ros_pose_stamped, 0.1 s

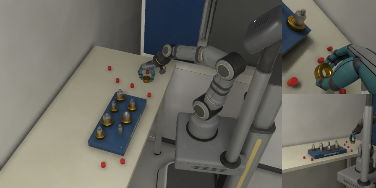R 345 -175 88, 0 -1 -100, 96 -27 0, 32, tips 13 16 104, 20 60 105, 5 61 105. Base. Camera 254 1010 1118, 7 -72 -69, -99 -12 2
pose: {position: {x: 0.3453, y: -0.1748, z: 0.0880}, orientation: {x: 0.797, y: 0.605, z: -0.002, w: 0.003}}
gripper: {position: 0.0316}
thumb: {thumb_x: 0.0130, thumb_y: 0.0159, thumb_z: 0.1045}
index: {index_x: 0.0200, index_y: 0.0595, index_z: 0.1052}
middle: {middle_x: 0.0049, middle_y: 0.0606, middle_z: 0.1053}
base: {forward: 0.0000, left: 0.0000, turn_left: 0.000}

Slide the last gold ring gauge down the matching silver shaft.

pose: {position: {x: 0.3602, y: -0.1118, z: 0.1060}, orientation: {x: 0.732, y: 0.682, z: 0.002, w: 0.001}}
gripper: {position: 0.0166}
thumb: {thumb_x: 0.0138, thumb_y: 0.0318, thumb_z: 0.1010}
index: {index_x: 0.0190, index_y: 0.0516, index_z: 0.1034}
middle: {middle_x: 0.0055, middle_y: 0.0527, middle_z: 0.1024}
